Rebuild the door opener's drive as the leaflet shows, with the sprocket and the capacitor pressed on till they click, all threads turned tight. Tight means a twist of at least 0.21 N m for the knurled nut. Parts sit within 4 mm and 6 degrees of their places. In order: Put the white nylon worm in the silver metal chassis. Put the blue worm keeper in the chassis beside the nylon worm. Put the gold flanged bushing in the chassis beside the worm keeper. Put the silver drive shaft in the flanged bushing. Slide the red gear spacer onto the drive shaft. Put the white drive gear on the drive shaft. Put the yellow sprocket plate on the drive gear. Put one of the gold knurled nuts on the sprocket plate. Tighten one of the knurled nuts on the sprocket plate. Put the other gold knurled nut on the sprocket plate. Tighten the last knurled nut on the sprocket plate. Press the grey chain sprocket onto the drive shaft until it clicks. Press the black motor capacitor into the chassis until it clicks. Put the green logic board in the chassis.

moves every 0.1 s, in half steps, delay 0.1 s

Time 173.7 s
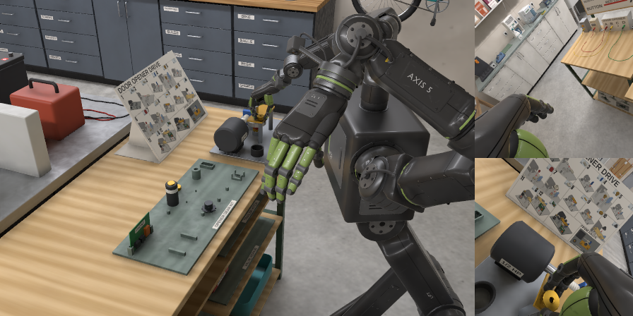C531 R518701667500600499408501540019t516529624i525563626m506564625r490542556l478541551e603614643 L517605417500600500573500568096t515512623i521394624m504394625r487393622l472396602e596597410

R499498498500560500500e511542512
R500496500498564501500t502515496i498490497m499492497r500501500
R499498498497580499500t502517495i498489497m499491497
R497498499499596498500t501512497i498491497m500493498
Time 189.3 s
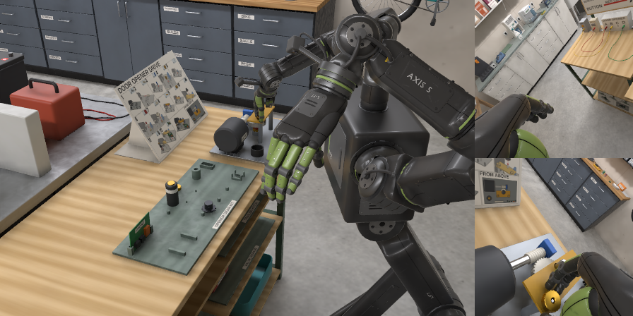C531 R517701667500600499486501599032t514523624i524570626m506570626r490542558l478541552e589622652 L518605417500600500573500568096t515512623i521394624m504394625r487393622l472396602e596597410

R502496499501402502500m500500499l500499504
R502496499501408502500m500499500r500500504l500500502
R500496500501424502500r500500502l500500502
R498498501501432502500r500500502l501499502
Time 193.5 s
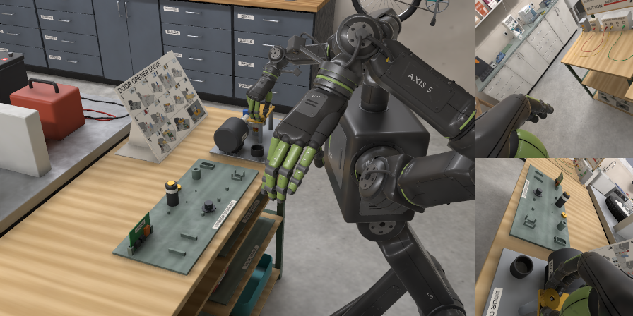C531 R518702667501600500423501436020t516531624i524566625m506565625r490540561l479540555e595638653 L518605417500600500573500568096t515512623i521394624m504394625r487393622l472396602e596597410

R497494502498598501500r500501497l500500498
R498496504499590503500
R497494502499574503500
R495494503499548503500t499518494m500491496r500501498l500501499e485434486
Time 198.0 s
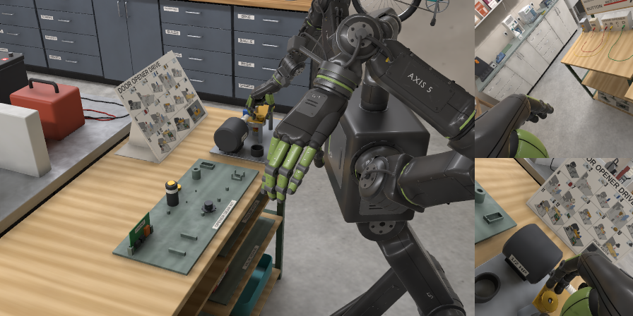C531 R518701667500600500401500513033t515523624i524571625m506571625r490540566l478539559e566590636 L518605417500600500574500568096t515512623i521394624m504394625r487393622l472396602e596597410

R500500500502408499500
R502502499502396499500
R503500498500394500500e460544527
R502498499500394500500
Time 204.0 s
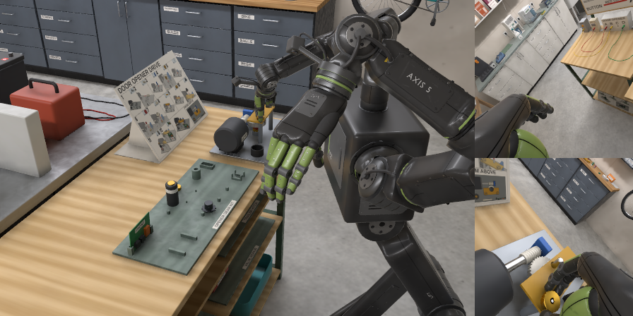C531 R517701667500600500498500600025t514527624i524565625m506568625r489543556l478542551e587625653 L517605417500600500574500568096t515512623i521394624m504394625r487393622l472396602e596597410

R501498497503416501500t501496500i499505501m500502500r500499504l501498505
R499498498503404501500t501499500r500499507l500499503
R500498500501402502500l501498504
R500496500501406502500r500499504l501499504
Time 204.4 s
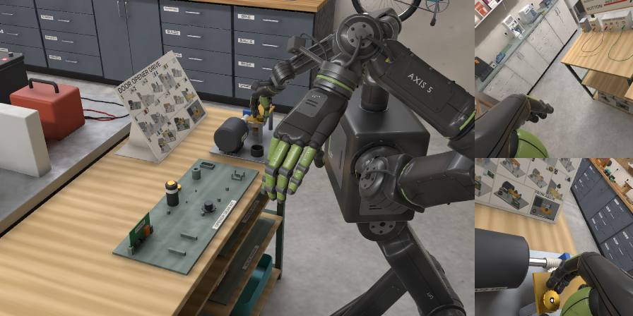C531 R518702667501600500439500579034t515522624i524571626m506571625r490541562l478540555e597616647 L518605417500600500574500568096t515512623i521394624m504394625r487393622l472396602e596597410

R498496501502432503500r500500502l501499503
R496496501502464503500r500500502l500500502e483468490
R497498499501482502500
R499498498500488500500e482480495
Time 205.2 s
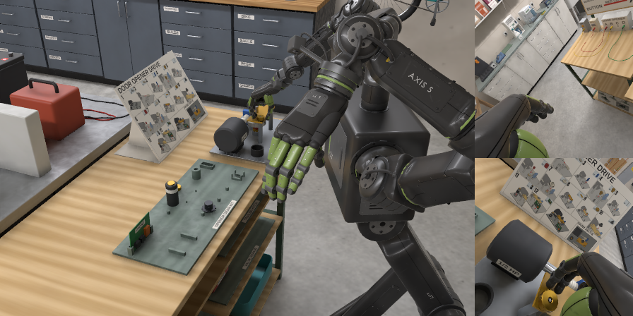C531 R518702667500600500408500539033t515523624i523571626m506571625r490541566l478539559e590600641 L518605417500600500574501568096t515512623i521394624m504394625r487393622l472396602e596597410

R494498502501488502500e405454478
R495500496500486500500
R501500497500486500500
R502498499500488500500
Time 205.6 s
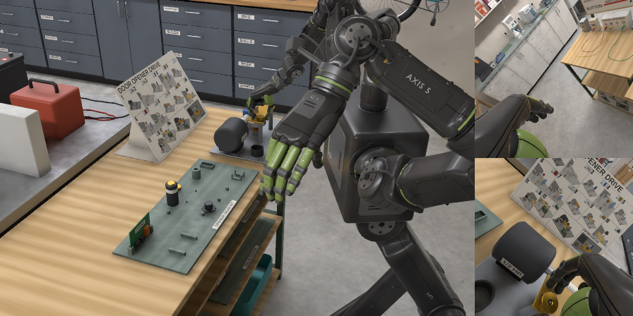C531 R517701667500600501405499530033t515523624i523571626m506571625r490541566l478539559e572591636 L517605417500600500574500568096t515512623i521394624m504394625r487393622l472396602e596597410

R502500499499488498500
R499500498500486500500
R499498498500486500500
R499498498500480500500
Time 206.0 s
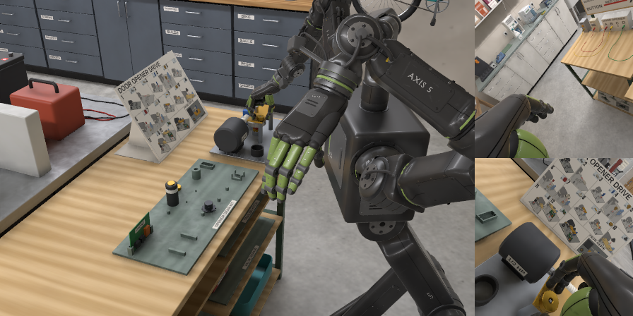C531 R518702667500600501402500520033t515523624i523571626m506571625r490541566l478539559e567590636 L518605417500600500573500568096t515512623i521394624m504394625r487393622l472396602e596597410

R499498498501448502500
R501500497501416502500
R503502498502400499500e446534525
R503502501502398499500
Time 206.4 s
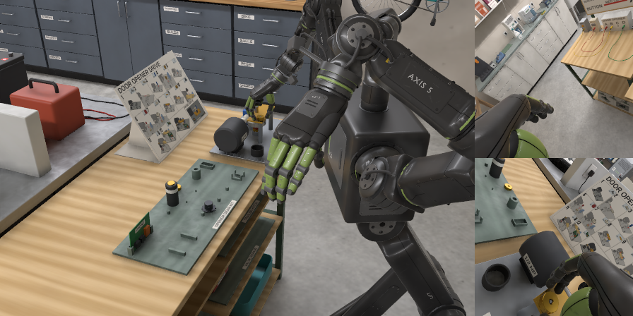C531 R518701667499600501403499476033t515523624i523571626m506571625r490541566l478539559e561592637 L518605417500600500574500568096t515512623i521394624m504394625r487393622l472396602e596597410

R502500499502398499500
R502500499502402499500
R503498498500412500500
R503498498500428500500e472530512
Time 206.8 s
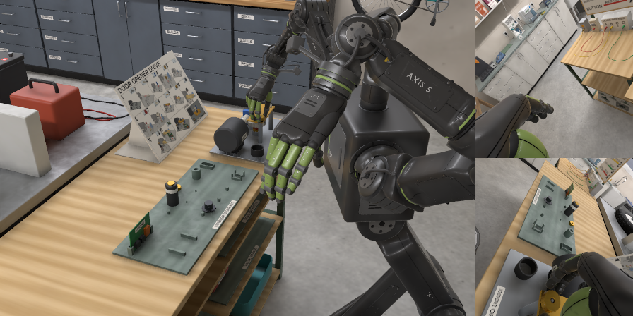C531 R518702668499600501445500416033t515523624i523571626m506571625r490541566l478539559e552601643 L517605417500600500574500568096t515512623i521394624m504394625r487393622l472396602e596597410

R501498497500448500500
R499498498500464500500
R499498498500482500500
hold
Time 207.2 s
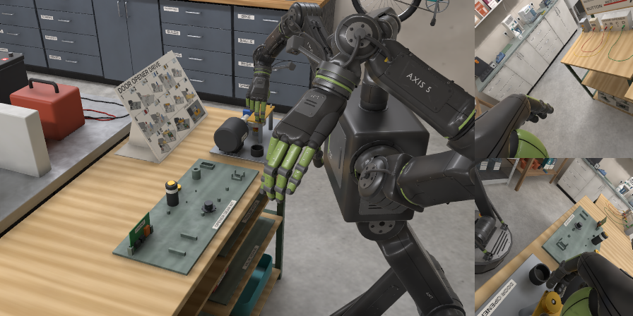C531 R518702668500600500478500402033t515523624i523571626m506571625r490541566l478539559e548606645 L517605417500600500574500568096t515512623i521394624m504394625r487393622l472396602e596597410

hold
hold
Re515502504
Re531506510
R501498497e536510514
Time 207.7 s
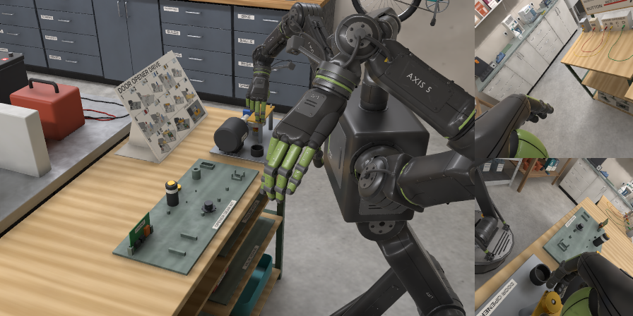C531 R518702668499600500478500402033t515523624i523571626m506571625r490541566l478539559e551607646 L517605417500600500574500568096t515512623i521394624m504394625r487393622l472396602e596597410

Re536510514
Rt500508500i500491500m500492500e532510512
R499498498502500499500t500512500i500487500m500488500e522508507
R501496497t500511500i500488500m500488500e515504504
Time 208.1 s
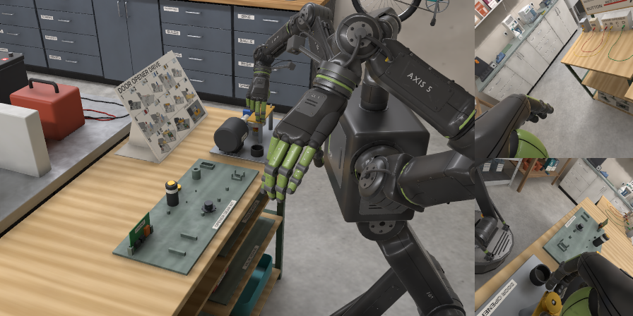C531 R518702667499600500478500402025t515527624i524566626m507567626r490541566l478539559e556608648 L518605417500600500573500568096t515512623i521394624m504394625r487393622l472396602e596597410

R501496497502502499500t500498500i500496500m500500499
Rt501511497i499496498m499494497r500500499l501500499
Rt503524491i498491496m499488494r500500497l501500497
R500498500500506500500t504535485i497485493m499482492
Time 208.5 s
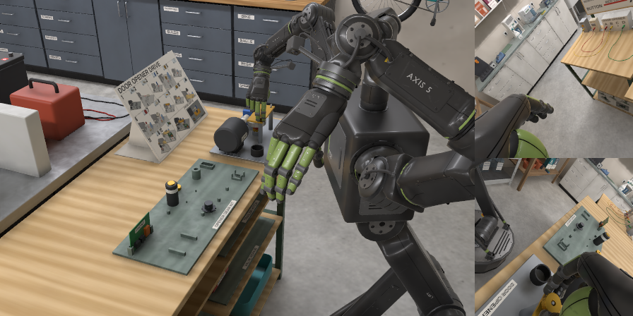C531 R518702667500600501478501403020t515528625i524560626m506565626r490541566l479539559e558608648 L517605417500600500573500568096t515512623i521394624m504394625r487393622l472396602e596597410

R499498498500518500500r500500497l501500497
R499496498500530500500i497484494m499481491r500500497
R497496499500542500500t502528489i498487495m499483492l501501498
R497496499500550500500t501522492i499489496m500485494r500500497l500500498
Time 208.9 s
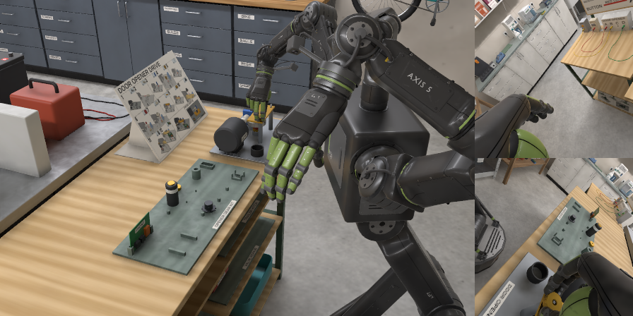C531 R518702667500600500462500407017t516531624i523560625m505565626r490541562l479539555e560607648 L518605417500600500574500568096t515512623i521394624m504394625r487393622l472396602e596597410

R497496499500554500500t501523492l500500498
R496498501500554500500t502527489i497487495m500483492r500501497l500500498
R497498502500554500500t502529488m499482492r500501497l500501498
R497496502500554500500t503532486i497485494m499480491
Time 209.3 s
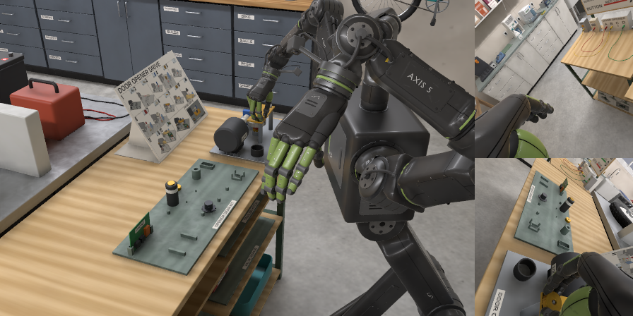C531 R518702667500600500429500429017t515530624i524559625m507565626r490541558l479540553e564603646 L518605417500600500574500568096t515512623i521394624m504394625r487393622l472396602e596597410

R497496502500552500500r500501498l500501499
R498496504500552500500m498480491l500501499
R498496504500554500500r500501499
R498496504500554500500
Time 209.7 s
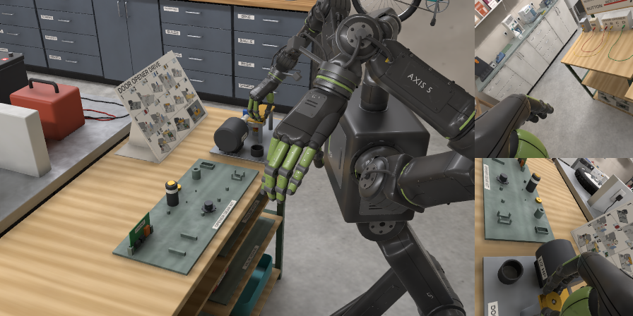C531 R518702667500600500408500462017t515531624i525559625m507566626r490542556l478541551e568598643 L518605417500600500573500568096t515512623i521394624m504394625r487393622l472396602e596597410

R496496505500554500500
R496496505502554499500
R496496508502554499500
R497496507500550500500
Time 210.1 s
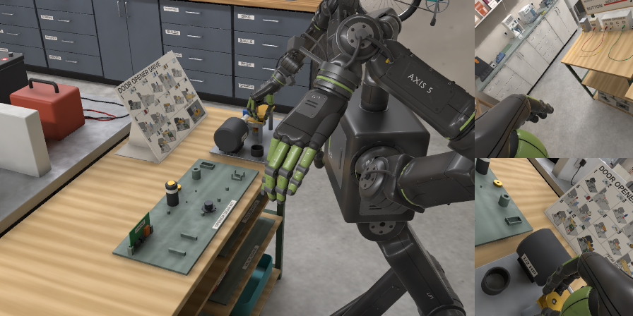C531 R518702666500600500400500500017t514531624i525558625m506566626r490542556l478541551e574594640 L518605417500600500573500568096t515512623i521394624m504394625r487393622l472396602e596597410

R498496508500538500500
R498496508502526499500
R498496508502520499500t508532486m499478490r500501500
R500496510502518499500
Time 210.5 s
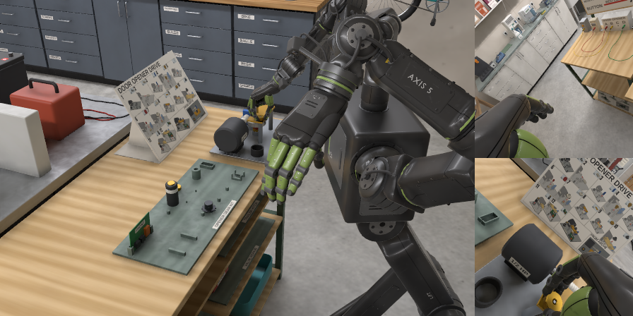C531 R518702666500600499403500525016t511531624i525557625m506566626r490542556l478541551e579594639 L518605416500600500573500568096t515512623i521394624m504394625r487393622l472396602e596597410

R499500503500494500500
Rt510533486i496488495
hold
hold
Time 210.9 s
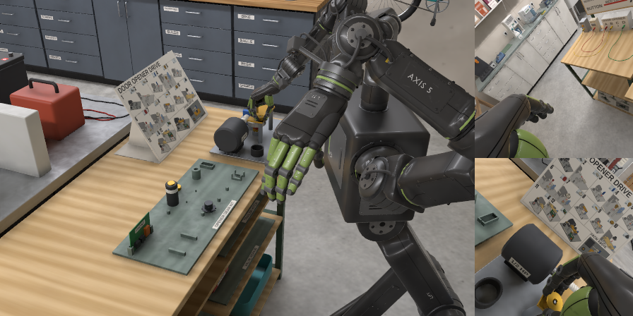C531 R517702666500600499403500524016t512531624i524557625m505566626r490543556l478541551e579594639 L518605417500600500574500568096t515512623i521394624m504394625r487393622l472396602e596597410

hold
R499498503t505517495i499493498m500489496
R499496503502498499500t499500500i501500500m500499500
Rt500498500i500502500m500502500
Rt500496500i500504500m500504500
Rt501492500i500511500m500508499r500499502l500499501
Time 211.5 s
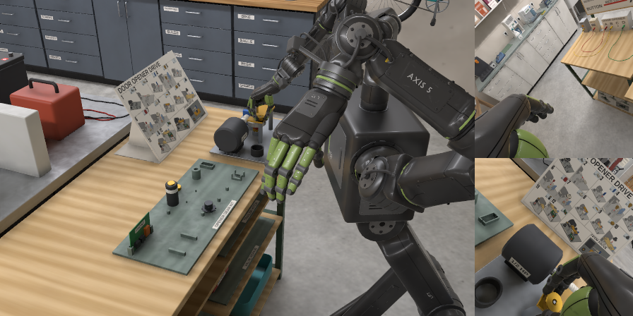C531 R517702666500600499403500523020t512528624i525559625m505568627r490543556l478541551e579594639 L518605417500600500574500568096t515512623i521394624m504394625r487393622l472396602e596597410

Rt502494500i500512500m500506499r500500504l501497503
Rt502497500i499509500m501500499r500499504l501498505
R499498498i499502500
Rt501508500i499493500m501494500r500498506l500500506
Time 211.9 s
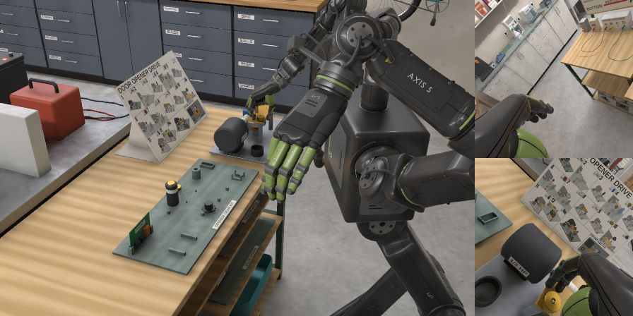C531 R518701666500600499403500523036t514522624i524572625m506574626r490542560l479539554e579594638 L518605417500600500574500568096t515512623i521394624m504394625r487393622l472396602e596597410

R499500506t501513500i500488500m500488500
R500502510503500501500t500512500i500488500m500488500
Rt500501499i500499499m500499499
R501500504502502499500t500514495i498496498m500496497r500500499l500501498
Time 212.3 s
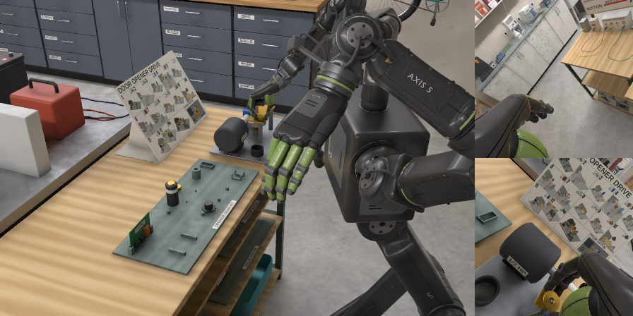C531 R518701667500600500403500523021t516528625i524564626m506565627r490540566l478539560e579594639 L518605417500600500574500568096t515512623i521394624m504394625r487393622l472396602e596597410

Rt502527489i498490495m499490494r500500497l501500497
R499500506500504500500t502532486i498485494m499486493l501501497
R498498504500512500500t502530487r500500497l501501497
R498498504500520500500t502531487i497483495m500486494r500500497
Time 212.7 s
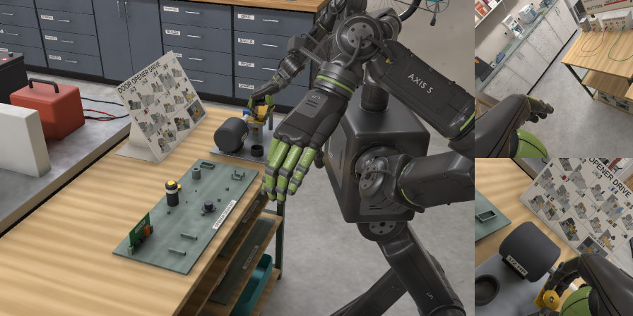C531 R518702667500600500403500524019t516531624i524564625m506565625r490540563l479539557e579594639 L518605417500600500574500568096t515512623i521394624m504394625r487393622l472396602e596597410

R496498505500526500500r500500497l500500498
R496498505500530500500r500500497l500500498
R499498506502530499500
R499498506502530499500t506532486i496486494m499485494r500501497l500501498
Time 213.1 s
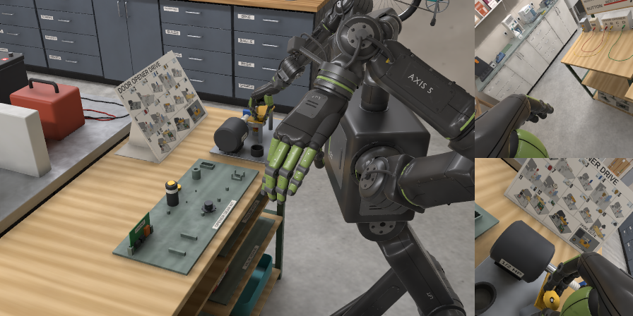C531 R518702667500600500410500543018t512531624i525562625m507565625r490540559l479540554e587598640 L518605416500600500574500568096t515512623i521394624m504394625r487393622l472396602e596597410

R497498507500530500500
R498498508500526500500t509531486l500501498
R500498510502516499500t511532486r499501499
hold
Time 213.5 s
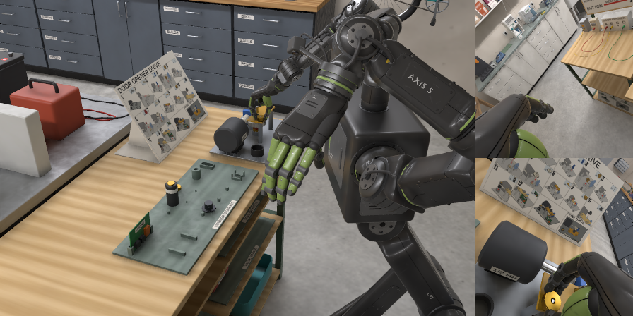C531 R517702667500600500418500558018t509531623i524562624m507566625r491541557l478541552e592603641 L518605416500600500573500568096t515512623i521394624m504394625r487393622l472396602e596597410

Rt514532486m498484493r499501499
hold
R499500503500500500500
hold
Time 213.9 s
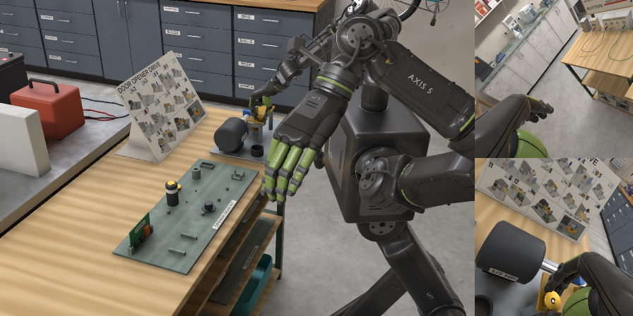C531 R517702667500600500419500559018t510530623i524562624m506566625r490542556l478542551e592603642 L518605416500600500573500568096t515512623i521394624m504394625r487393622l472396602e596597410

Rt514532486r500501500
hold
R497500499500500500500
hold
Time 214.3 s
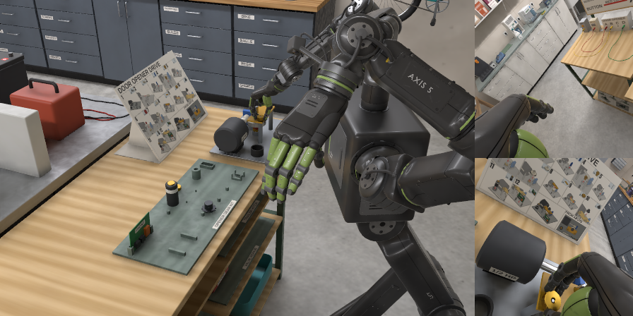C531 R518702667500600500419500558019t511531623i524562624m506566625r490543556l478542551e592603642 L518605417500600500574500568096t515512623i521394624m504394625r487393622l472396602e596597410

hold
Rt515532486i497485495
R497500499500500500500
hold
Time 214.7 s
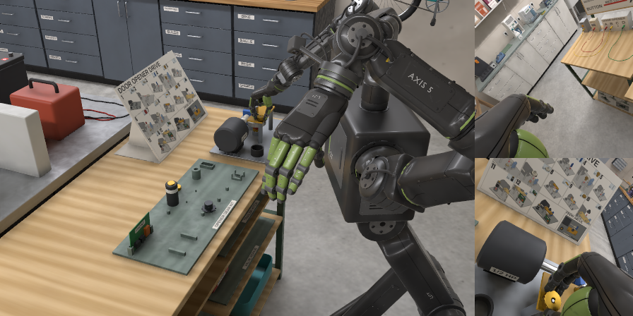C531 R517702666500600500418500558019t511531624i524562625m506566625r490543556l478542551e592603642 L518605417500600500574500568096t515512623i521394624m504394625r487393622l472396602e596597410

hold
hold
Rt515533485
R499500503t506519494i499492498m500491497
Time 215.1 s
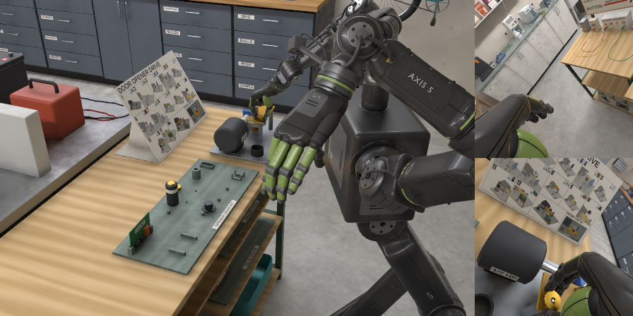C531 R517702666500600500418500557016t521533623i523561625m506566625r490543556l478542551e592603642 L518605417500600500573500568096t515512623i521394624m504394625r487393622l472396602e596597410

R503498508502506499500t488493502i501502500m501500500
R508496509t486478507i501507501m500505501
Rt486477506i501509501m500507501
Rt488473506i500508501m500507501r500499502l500499501
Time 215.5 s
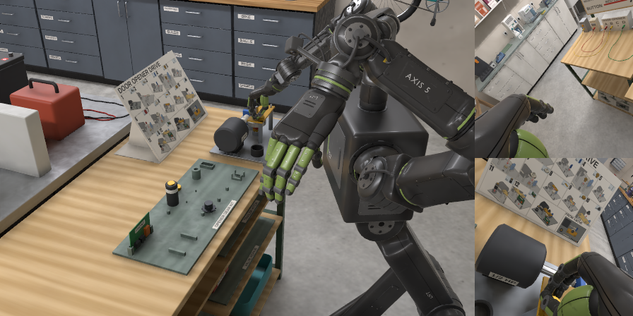C531 R515701667499600500419499558002t526546619i523561624m506565625r490543556l478542551e592603642 L517605417500600500573500568096t515512623i521394624m504394625r487393622l472396602e596597410

Rt486471505m500503500r500497503l500499503
Rt484469505i500503500r500498506l500499503
Rt484479501r500499505l501499506
Rt498500500m501500500r500499504
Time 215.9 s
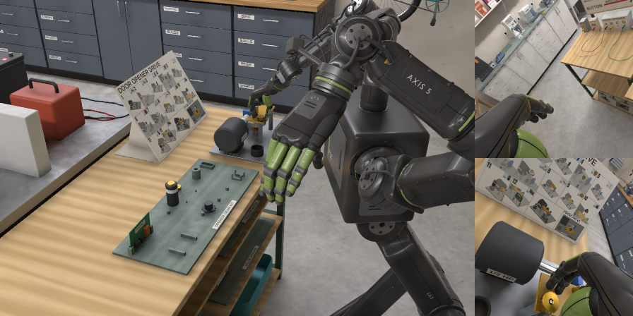C531 R518701667500600500420500559037t514518624i523569625m506570625r490540560l478540554e593603641 L517605416500600500574500568096t515512623i521394624m504394625r487393622l472396602e596597410

Rt504509500i500501500r500500502l501499504
R495498496t506510500r500500502
R493498497r500500502
R493498497r500500502
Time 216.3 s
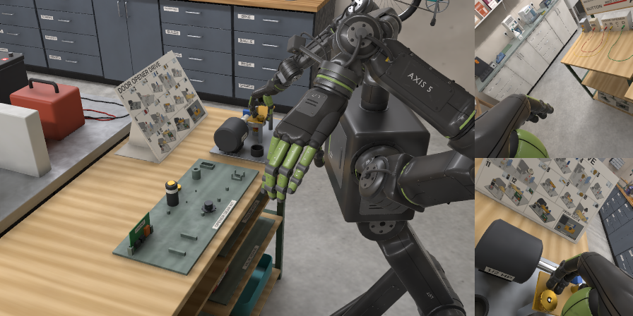C531 R518702668500600500419500559036t513520624i523570625m507570625r490540564l479539559e593603642 L518605417500600500574500568096t515512623i521394624m504394625r487393622l472396602e596597410

Rt501501500
hold
Rt500501500
R499498498
R500488500
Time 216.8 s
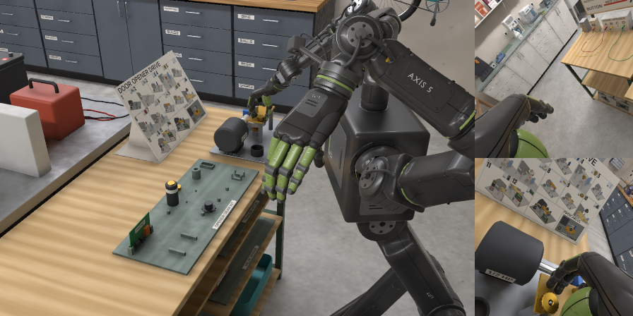C531 R517702668500600500419500559033t515522624i523571625m507570625r490540566l479539559e592603642 L518605417500600500574500568096t515512623i521394624m504394625r487393622l472396602e596597410

R500476500
R499470498
R498470497
R497480499
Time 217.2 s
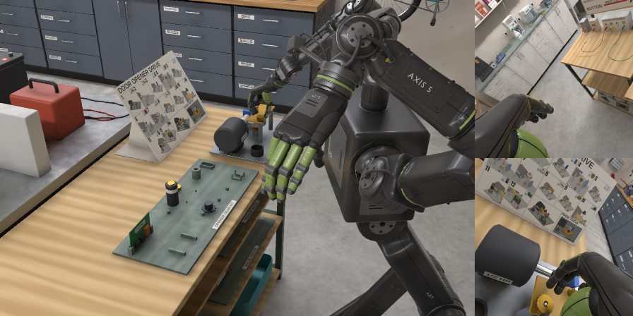C531 R517698668500600500419500559033t515523624i523571625m507570625r490540566l479539559e591599639 L518605417500600500574500568096t515512623i521394624m504394625r487393622l472396602e596597410

R497492499
hold
hold
hold
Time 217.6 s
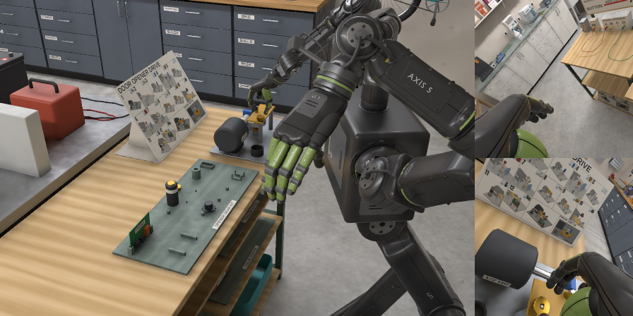C531 R517695668500600500419500559033t515523624i523571625m507570625r490540566l479539559e590596637 L518605417500600500574500568096t515512623i521394624m504394625r487393622l472396602e596597410

hold
R500498500
R503500501
R503500501
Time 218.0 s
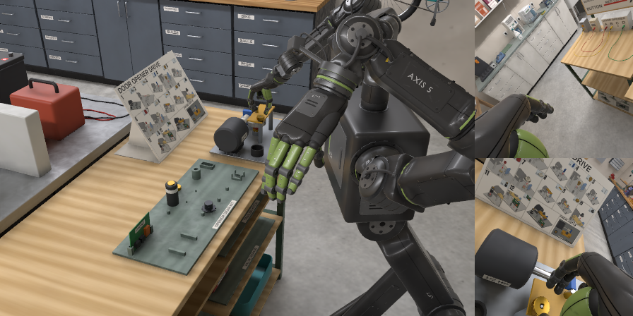C531 R517695668500600500419500559033t515523624i523571625m507570625r490540566l479539559e590596637 L518605417500600500574500568096t515512623i521394624m504394625r487393622l472396602e596597410

hold
hold
Re506504501
Re519518506
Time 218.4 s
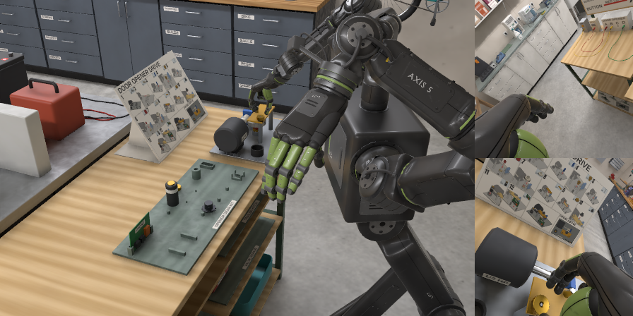C531 R518695668500600500419500559033t515523624i523571625m507570625r490540566l479539559e590596637 L518605417500600500574500568096t515512623i521394624m504394625r487393622l472396602e596597410

Re532530512
R500498500e538538513
Re540544512
Re538550513
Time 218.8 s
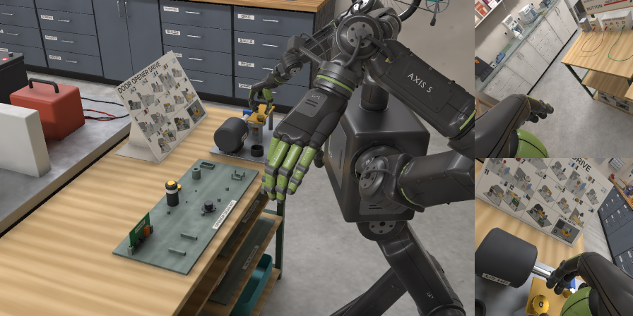C531 R518695668500600500419500559033t515523624i523571625m507570625r490540566l479539559e596601639 L518605417500600500574500568096t515512623i521394624m504394625r487393622l472396602e596597410

R497498499e535552512
Re535556512
Re532560512
Re528560510
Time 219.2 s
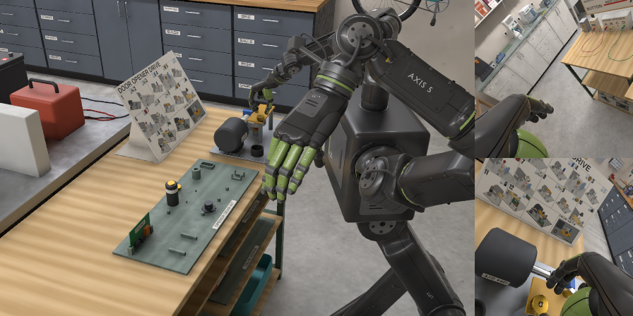C531 R518695668500600500419500559033t515523624i523571625m507570625r490540566l479539559e604612642 L518605417500600500574500568096t515512623i521394624m504394625r487393622l472396602e596597410

Re525560507
Re522562507
R497498499502500499500e521560505
Re508540504
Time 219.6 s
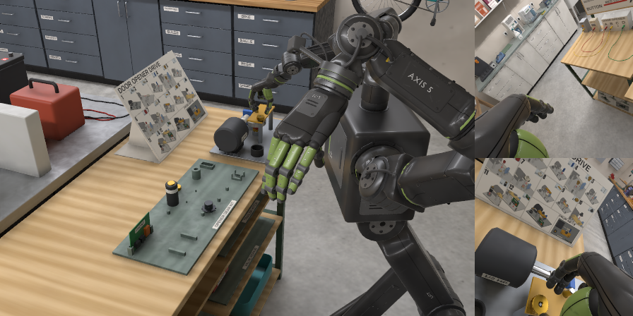C531 R518695668500600500419500559033t515523624i523571625m507570625r490540566l479539559e610625643 L518605417500600500574500568096t515512623i521394624m504394625r487393622l472396602e596597410

hold
hold
hold
R489482488t500497500i500503500m500504500
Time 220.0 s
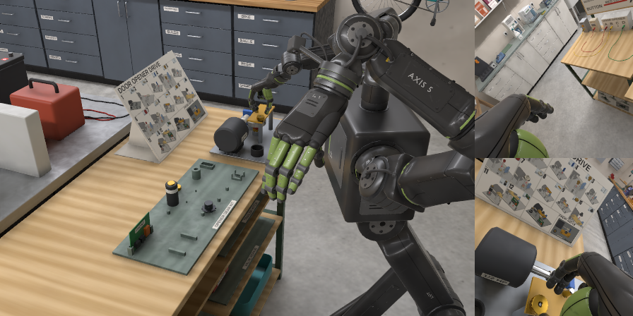C531 R518696668500600500419500559033t515523624i523571625m507570625r490540566l479539559e611630644 L518605417500600500573500568096t515512623i521394624m504394625r487393622l472396602e596597410

R476468473500498500500
R454472451500492500500
R435484430499488498500
R421496416499482498500
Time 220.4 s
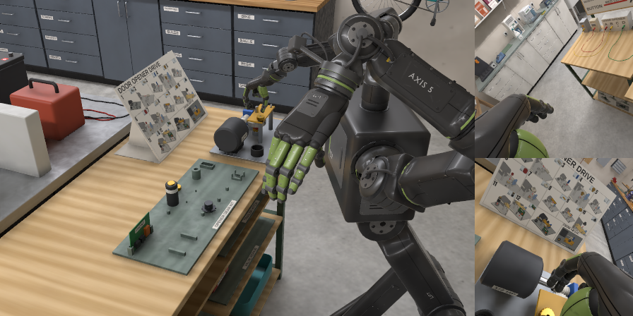C531 R511691661500600501417500556039t515520624i523573625m507574625r490540566l479539559e608630646 L518605417500600500574501568096t515512623i521394624m504394625r487393622l472396602e596597410

R415504411500476500500
R413510409500474500500
R416516410499476498500
R416518410500476500500
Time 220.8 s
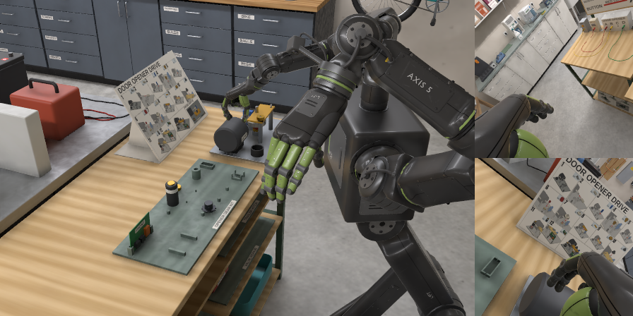C531 R493692642501600500409501541039t515520624i523574625m507574625r490540566l479539559e591634654 L518605417500600500573500568096t515512623i521394624m504394625r487393622l472396602e596597410

R416520410500474500500
R419524410500474500500
R417526411500476500500
R417528411502476499500
